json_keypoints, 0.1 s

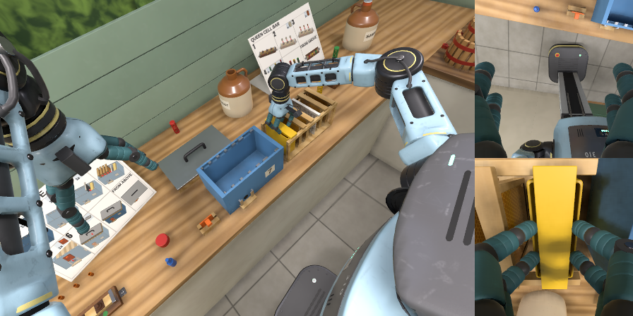R 529 -385 988, 0 0 -100, 16 99 0, 32, tips 19 -23 131, 19 25 131, -19 25 131, -19 -23 131. L 477 160 1379, 0 0 -100, 0 -100 0, 112, tips 19 66 131, 19 -66 131, -19 -66 131, -19 66 131. Base. Camera 178 133 1673, 46 -36 -81, -75 -64 -15
{"right": {"points": [529.5, -385.3, 1108.3, 524.9, -411.2, 988.3, 533.5, -359.7, 988.2], "thumb": [18.6, -23.4, 131.3], "index": [18.6, 25.1, 131.1], "middle": [-18.6, 24.8, 131.0], "ring": [-18.6, -23.2, 131.0]}, "left": {"points": [477.6, 160.1, 1498.6, 477.4, 94.4, 1378.6, 477.3, 226.1, 1378.7], "thumb": [18.6, 66.1, 131.0], "index": [18.6, -66.1, 131.0], "middle": [-18.6, -66.1, 131.0], "ring": [-18.6, 66.1, 131.0]}, "base": [0.0, 0.0, 0.000]}

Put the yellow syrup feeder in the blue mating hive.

{"right": {"points": [529.6, -385.2, 1108.1, 526.4, -402.8, 988.1, 532.2, -367.9, 988.0], "thumb": [18.6, -4.4, 123.5], "index": [18.6, -4.4, 119.0], "middle": [-18.6, -4.1, 119.0], "ring": [-18.6, 3.6, 119.5]}, "left": {"points": [477.6, 160.4, 1498.6, 477.5, 94.5, 1378.6, 477.4, 226.2, 1378.5]}, "base": [0.0, 0.1, 0.000]}
